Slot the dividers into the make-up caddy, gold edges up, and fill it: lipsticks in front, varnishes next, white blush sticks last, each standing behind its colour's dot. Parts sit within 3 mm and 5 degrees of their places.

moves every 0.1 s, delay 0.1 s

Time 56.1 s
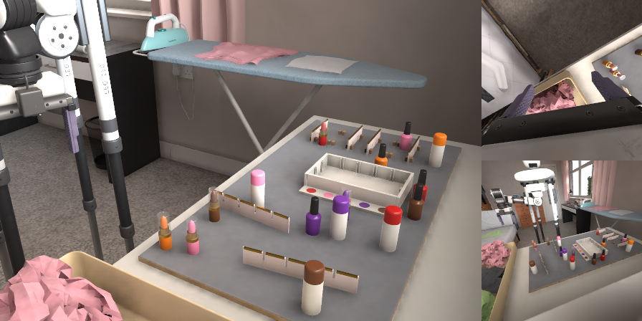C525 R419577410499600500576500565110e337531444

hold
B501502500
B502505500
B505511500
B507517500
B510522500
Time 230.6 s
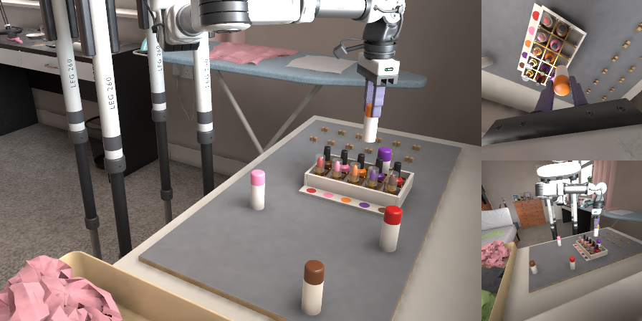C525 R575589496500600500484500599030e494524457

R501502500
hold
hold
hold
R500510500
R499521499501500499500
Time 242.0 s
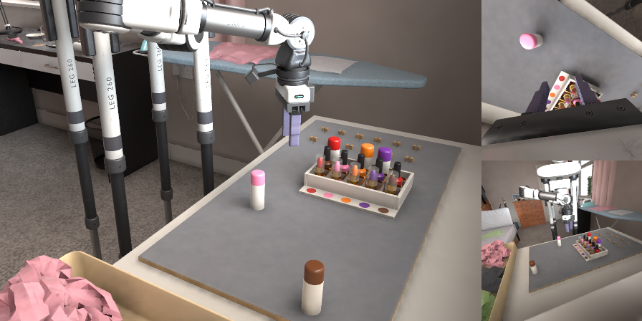C525 R525598479501600500484500599051e442523453

R462506467
R469514473
R478522481e477509508
R489521490
R496514496
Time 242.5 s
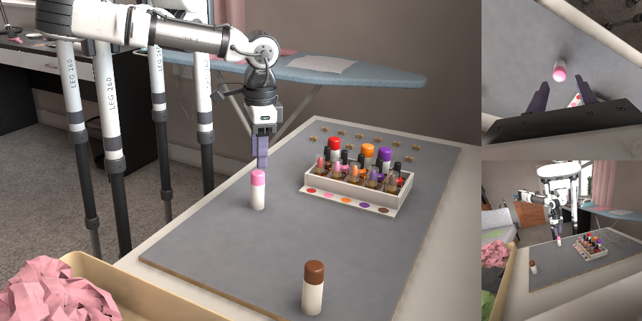C525 R509605465500600500484500599051e421528460

R500507500
hold
hold
hold
R500505500
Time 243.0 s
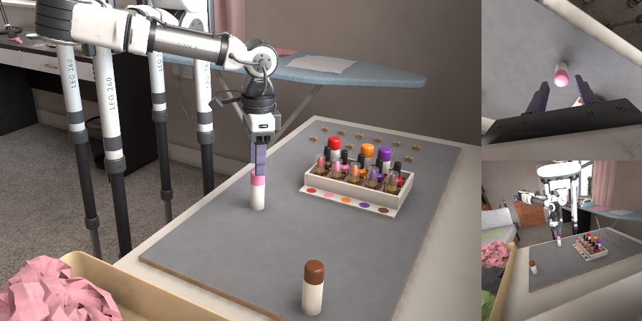C525 R509607465500600500484500599051e421529460

R501511500
R501516499
R500517500
R500513500
R500508500
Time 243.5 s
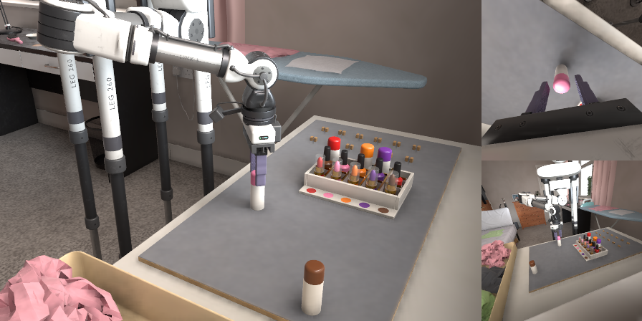C525 R509614465500600500484500599051e421533458

hold
R500501500
R500500500500500500475
hold
hold
hold
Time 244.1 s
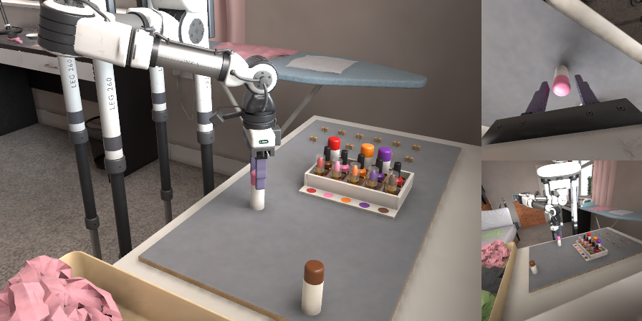C525 R509616465500600500484500599045e422534458

hold
hold
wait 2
R500489500
R502476502e500484503
R508462505e505478502
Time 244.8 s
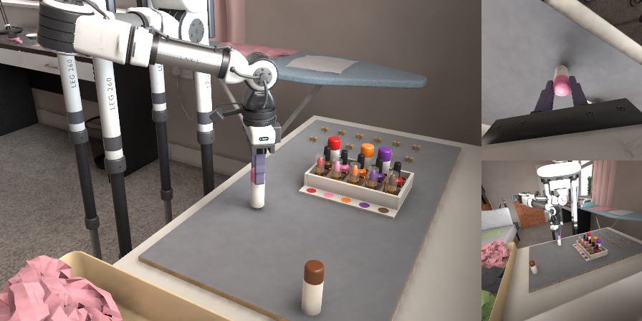C525 R509612465500600500484500599030e421533458

R515455509e511476500
R523456514e521478496
R531462520e532479493
R538471524e542483490
R542480526e548487489
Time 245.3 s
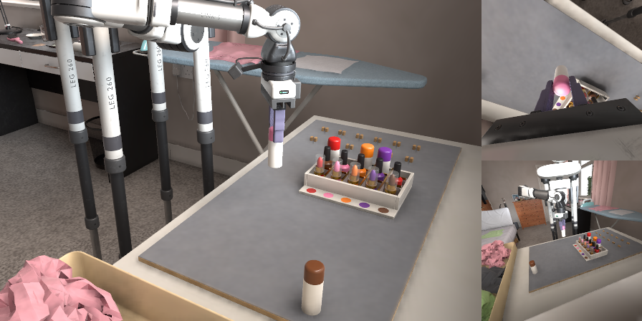C525 R520591472500600500484500599030e430521457

R544488528e553494489
R546493529e556510487
R547496529e557513490
R546499528e557505497
R545500529e557499503
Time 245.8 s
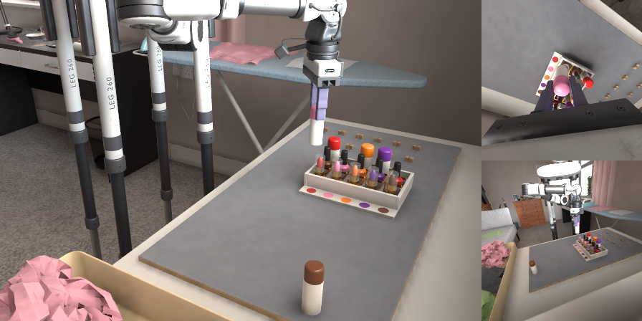C525 R544586488500600500484500599030e459521452

R545500529e555498507
R542502526e550500509
R536505522e542504509
R521508513e525505506
R507510504e509504502
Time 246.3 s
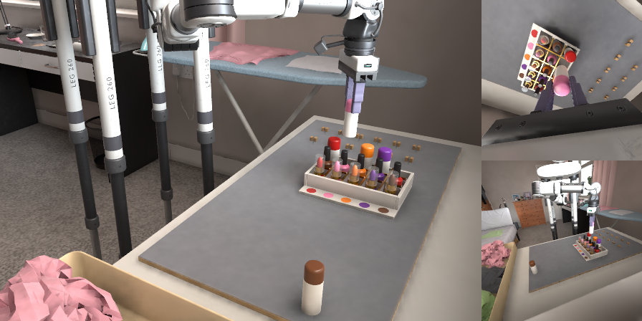C525 R566588501500600500484500599030e487521456

R500506500
hold
hold
hold
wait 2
R500510500
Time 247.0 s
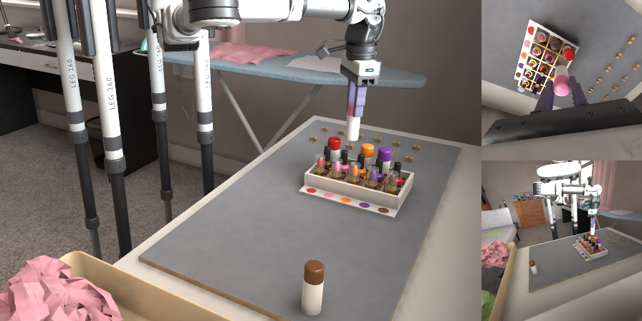C525 R566590502500600500484500599030e489522456

R499522500501500500500
R499536501
R500544500e505519497
R500542500
R500534500
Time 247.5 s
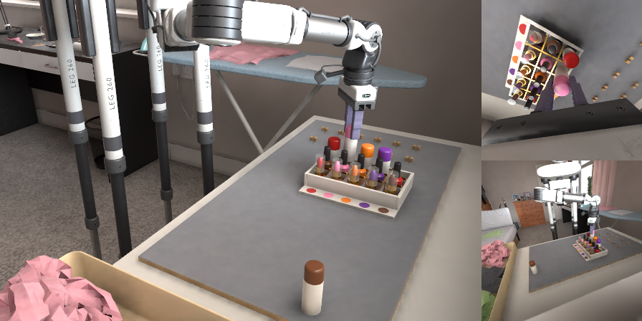C525 R566606502500600501484499599030e490529455

R500521500
R500510500500500500510
hold
hold
R500501500
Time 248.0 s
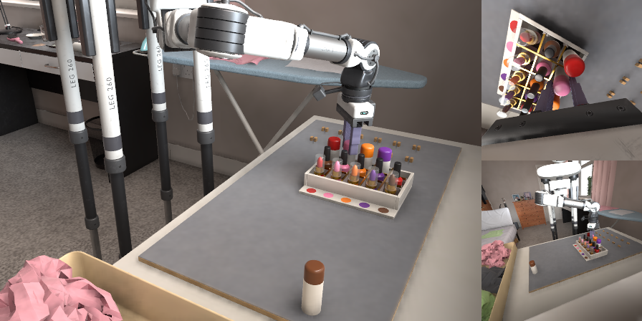C525 R566614502500600501484499599030e492535454

hold
hold
hold
hold
R500489500
R500477500
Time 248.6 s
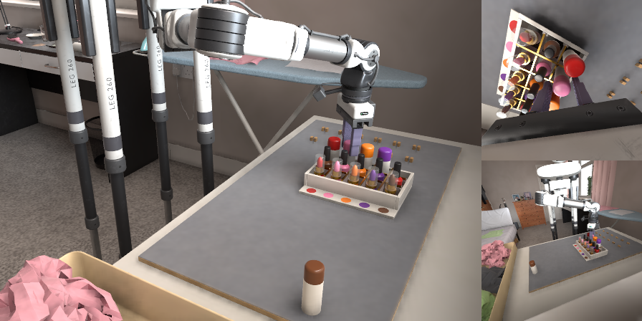C525 R566614502500600501484499599040e492535454

R498467496e492480501
R496464489500500500512
R491473474
R486487459
R484496451e466498493
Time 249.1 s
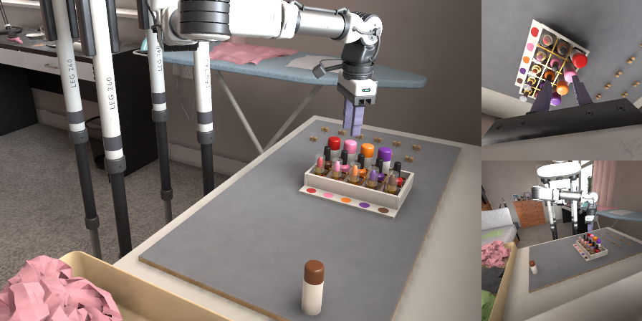C525 R563598494500600501484499599040e485527454

R483499450499500500500
R483500450
R483500449
R483500449e473502498
R483500450e476501499
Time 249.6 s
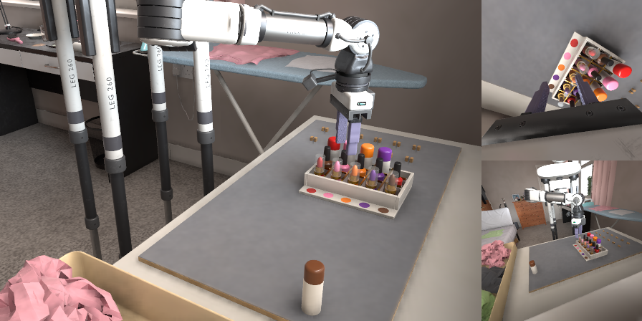C525 R555598467500600501484499599052e468529450

R483500450e479503499
R483501450e482503500
R483501450
R483499450
R484499449499500500500e490504500
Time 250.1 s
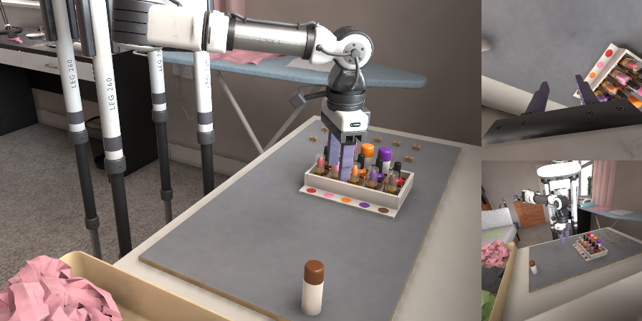C525 R545598440500600501484499599052e457530450

R484500449e494503500
R483500450e495504500
R483500450e500505499
R483500449499500500500e503504499
R483500449
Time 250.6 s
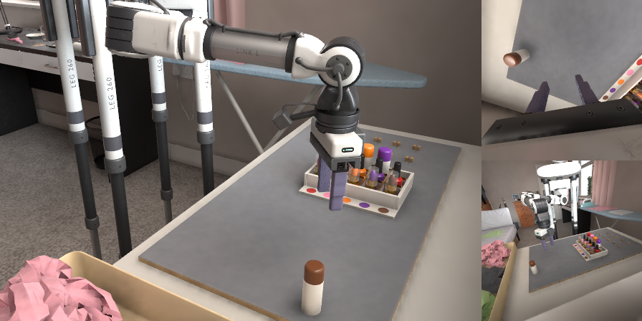C525 R537598413500600501484499599052e454533449

R483502450
R485505452499500500500
R487514460
R491522472
R496521485e508510499
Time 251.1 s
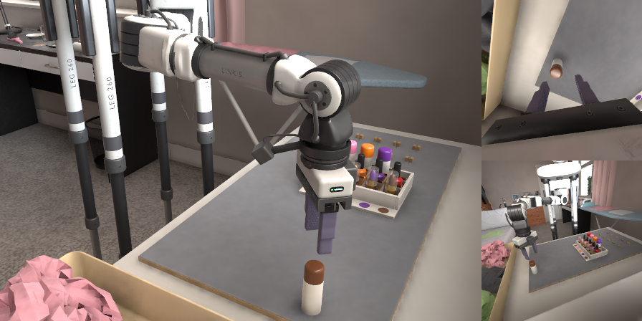C525 R528602389500600501484499599052e460539448

R500514495e503504500
R500506500
hold
hold
hold
R500505501
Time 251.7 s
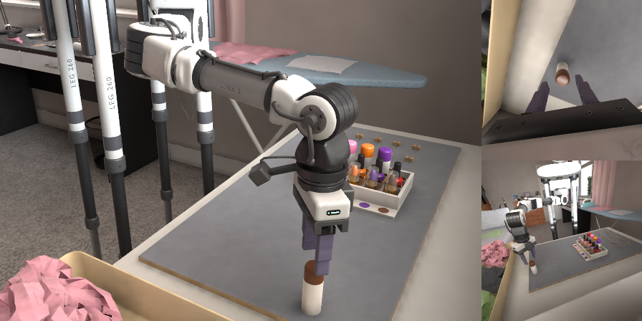C525 R528608387500600500484500599052e462542448

R500511503
R500516502
R501518501
R501514500
R500508500
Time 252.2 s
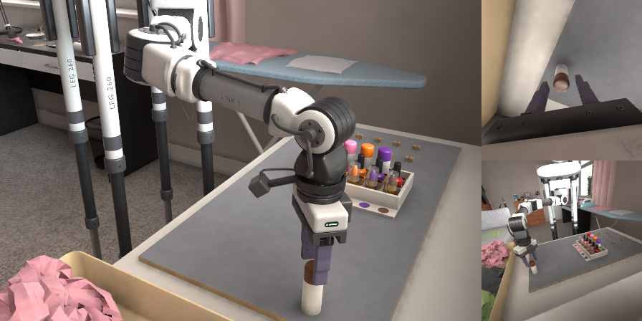C525 R528612388500600500484500599052e461545448

hold
R500501500
R500501500499500500474
hold
hold
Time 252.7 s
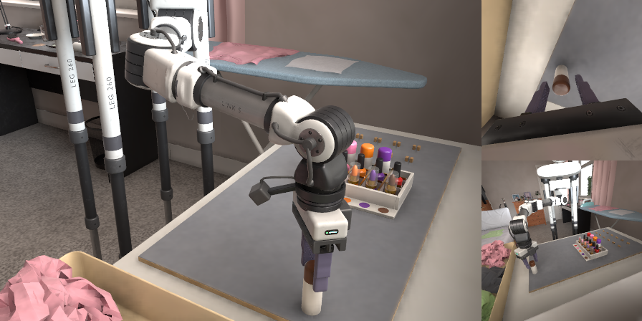C525 R528616388500600500484500599052e461546448

hold
hold
hold
hold
hold
R501487501
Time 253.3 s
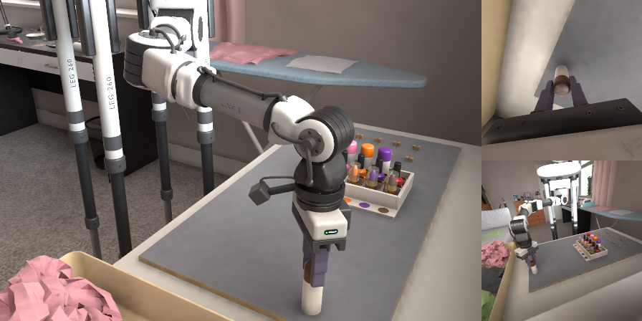C525 R528616388500600499484501599030e461546448

R501473502e499484500
R504459507e500476500
R509452514e500473501
R516454524501500500500e500473503
R521460531
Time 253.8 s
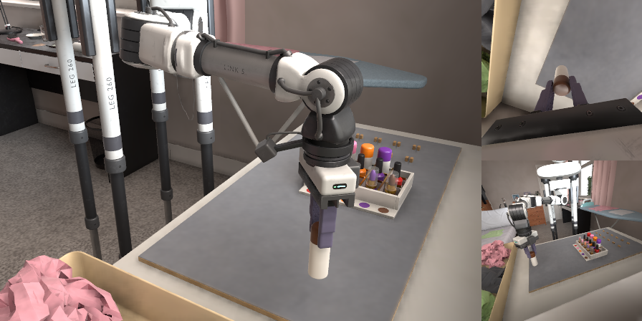C525 R531598392500600499484501599030e460537448

R526470538
R529478543
R531486545e509488502
R531492546e512489502
R531496547e513492502
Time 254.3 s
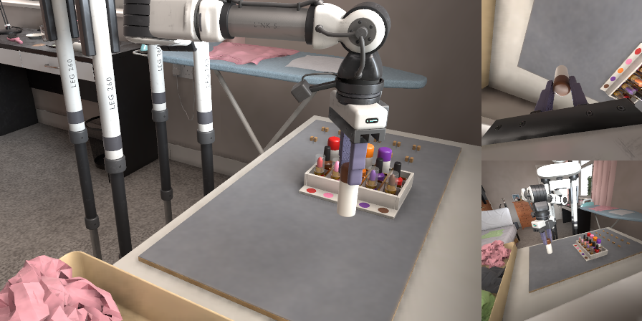C525 R545585414500600499484501599030e462528450

R532499547e516495502
R532500547e520496502
R532500547e521496503
R532500547e525498503
R531500547e527499504
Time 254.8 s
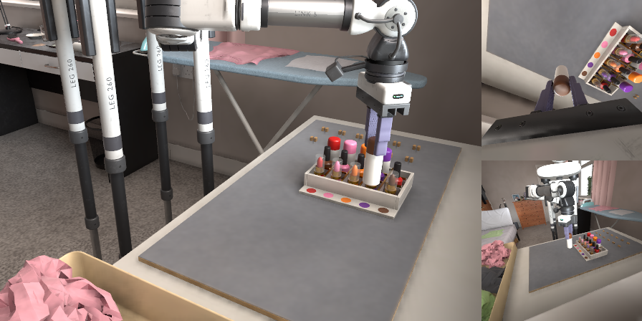C525 R560584436500600499484501599030e471525451

R531500547501500500500e529498506
R531500547e531496508
R532500547
R532499547
R532500547e535499513
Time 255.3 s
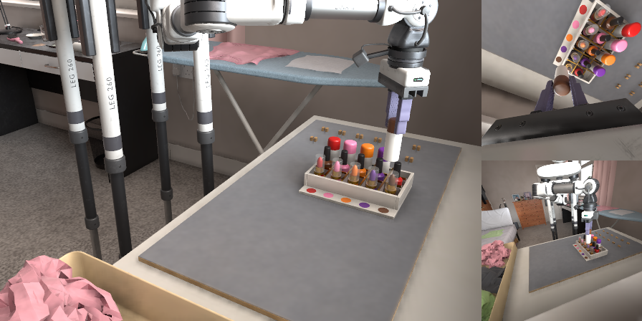C525 R579584464500600500484500599030e487524455

R531501545e535498515
R527506540e532502514
R522512532e526508511
R512514518e515508506
R504512506e504505501
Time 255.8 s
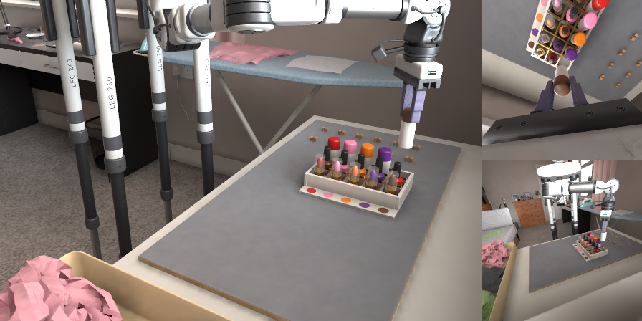C525 R593588485500600500484500599030e505525462

R500507500
hold
hold
hold
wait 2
R499509501
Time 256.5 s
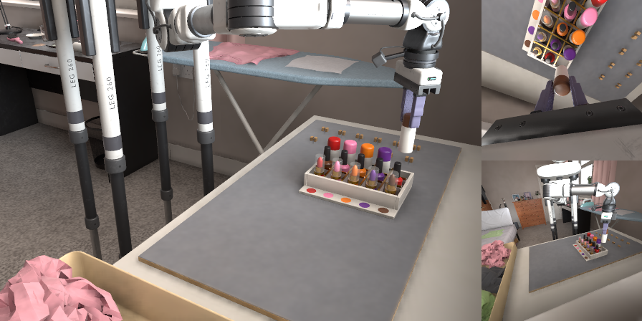C525 R593590485500600500484500599030e506526463

R498521501
R499535501
R500543500e502521497
R500542500e502519498
R500534500e502515499
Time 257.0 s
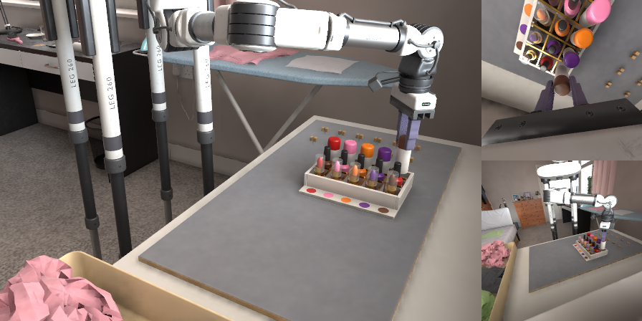C525 R593606486500600500484500599030e507533461

R500521501e502509500
R500509500500500499510
hold
hold
R500501500
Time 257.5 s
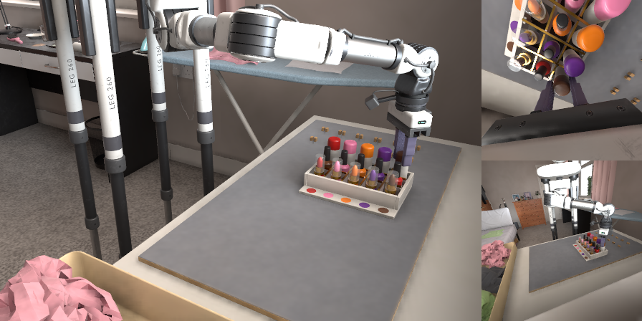C525 R593614486501600500484500599030e507538461

hold
R500500500
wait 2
R500488500
R500475500500500500516
R499461500e496480501
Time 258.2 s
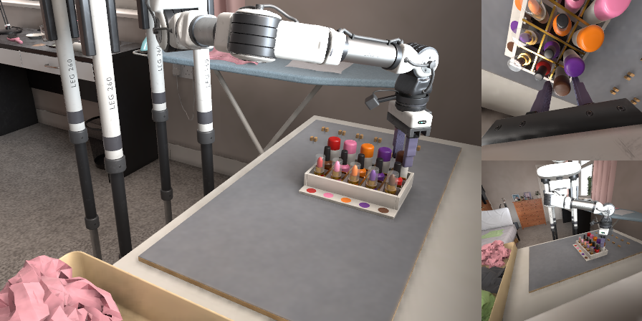C525 R593612486501600500484500599040e507537461

R497452500e495474502
R492449501e491473501
R485451502e485474499
R472459504e476476495
R462469505e469480492
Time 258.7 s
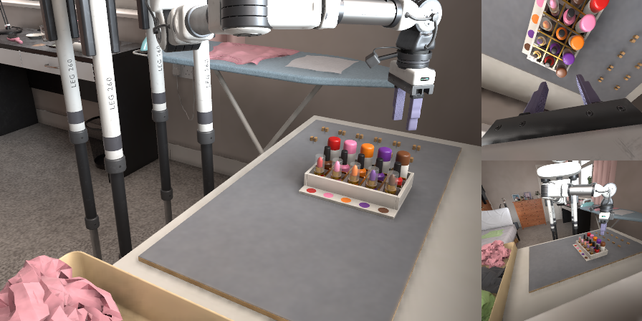C525 R589588486501600500484500599056e502524461

R462482505e467486491
R469493504e475491494
R483499502e487497497
R494500501501500501500
hold
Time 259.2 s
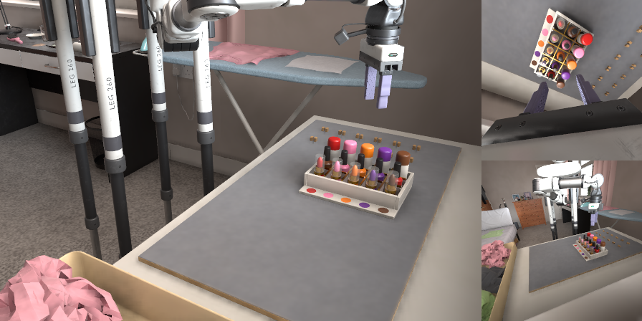C525 R573579488501600499484501599056e488517457

hold
hold
R509499493500497500500
R518500485499494500481
R527508478499491500500
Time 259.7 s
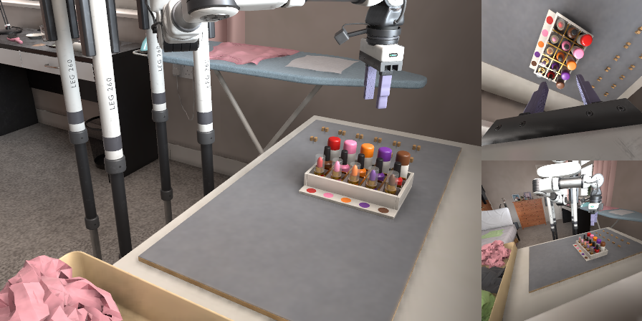C525 R574578487501600500482500598056e489518457

R530519475500489500500e523517503
R524534480500491500500e520519502
R514545488499495500500e512523499
R506547495e506525497
R502542499500499500500e502521497
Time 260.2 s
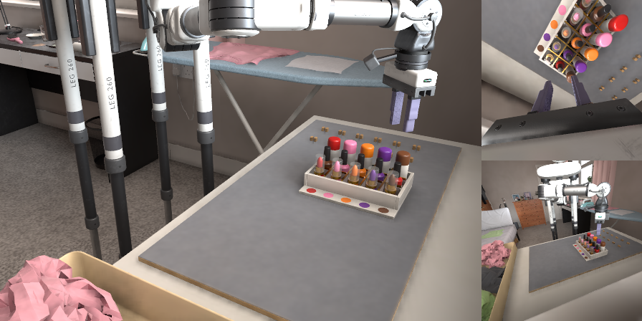C525 R586589478500600500468500595037e498528458

R500529500e501514498
R500516500e500507499
R500507500
hold
R500500500
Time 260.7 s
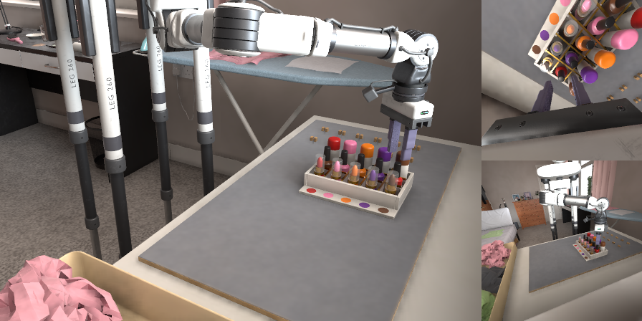C525 R587605477499600500467500594037e500535458

hold
hold
R501507500
R501515499
R501521499
R500522499
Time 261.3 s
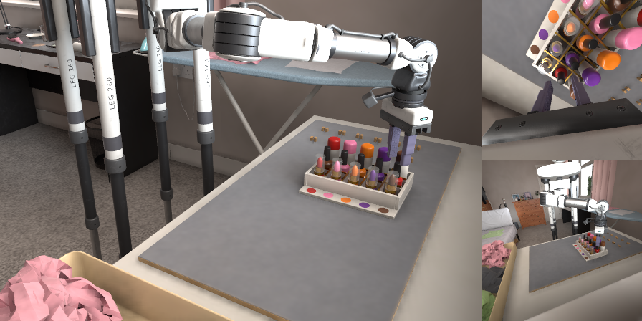C525 R587610477500600500467500594037e500537457

R500517500
R500509500
R500504500
hold
R500500500
